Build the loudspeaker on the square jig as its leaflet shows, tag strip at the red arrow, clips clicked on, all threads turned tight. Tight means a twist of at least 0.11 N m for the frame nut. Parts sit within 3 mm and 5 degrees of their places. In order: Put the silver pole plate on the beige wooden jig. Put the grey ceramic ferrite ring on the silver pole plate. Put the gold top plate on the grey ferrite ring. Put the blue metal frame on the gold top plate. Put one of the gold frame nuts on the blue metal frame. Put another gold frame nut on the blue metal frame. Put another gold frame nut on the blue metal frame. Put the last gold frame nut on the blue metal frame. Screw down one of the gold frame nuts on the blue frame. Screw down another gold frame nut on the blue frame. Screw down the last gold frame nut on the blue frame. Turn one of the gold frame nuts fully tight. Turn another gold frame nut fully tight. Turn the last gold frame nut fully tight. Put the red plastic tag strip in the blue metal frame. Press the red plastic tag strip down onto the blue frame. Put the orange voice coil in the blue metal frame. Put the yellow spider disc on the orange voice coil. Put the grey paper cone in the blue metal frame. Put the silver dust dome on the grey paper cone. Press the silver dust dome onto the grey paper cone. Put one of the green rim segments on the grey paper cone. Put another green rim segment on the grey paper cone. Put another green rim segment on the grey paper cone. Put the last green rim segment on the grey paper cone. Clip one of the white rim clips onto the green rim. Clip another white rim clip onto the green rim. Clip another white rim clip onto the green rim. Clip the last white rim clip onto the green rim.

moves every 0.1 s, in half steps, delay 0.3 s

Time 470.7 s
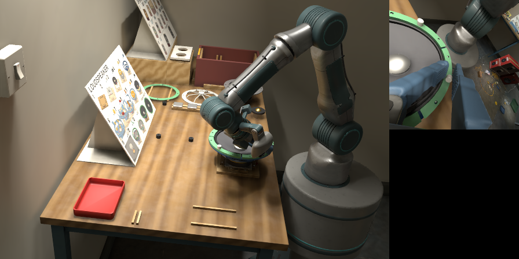C529 R569662519571562534561471426014e593567532

R503494500
R500490497
R492486494
R485480491
R482478491
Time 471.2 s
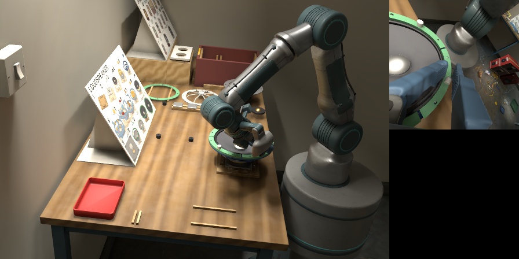C529 R570662520571562534561471426015e593567532

R487484495
hold
hold
hold
hold
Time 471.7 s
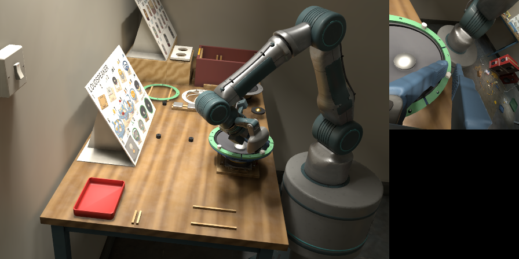C529 R565658517571562534561471426015e592568531

R502500497511506506507
R503504492520512510500
R505504491524514511500
R503504492525516510500
R503502492525516507500
R503502492525514504500
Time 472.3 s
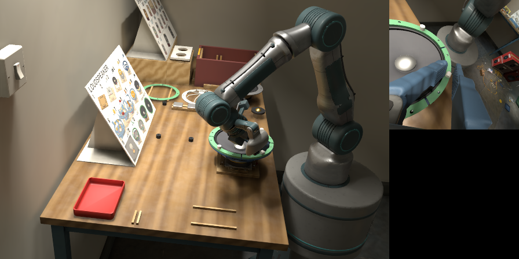C529 R565658517570562535558479421022e592568530

R504502495516508502500
hold
hold
hold
hold
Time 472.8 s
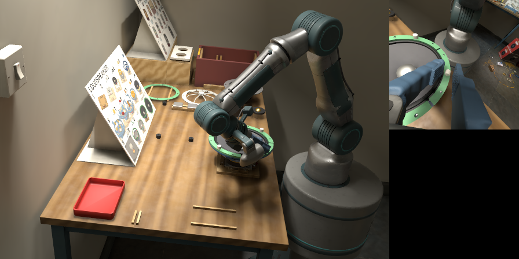C529 R566660514571558540548500413022e589570527

R508502503498500499500
R511508506
R512510507
R512510507
R509508507
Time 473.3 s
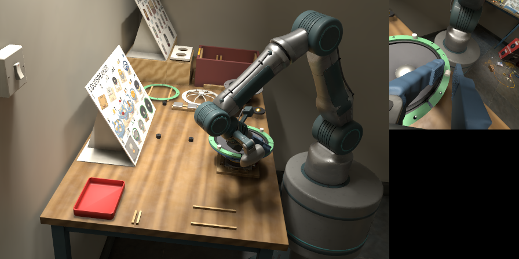C529 R567660515572557539548499413022e589570527

R506504505
R505502504
hold
hold
R503498500500500500496
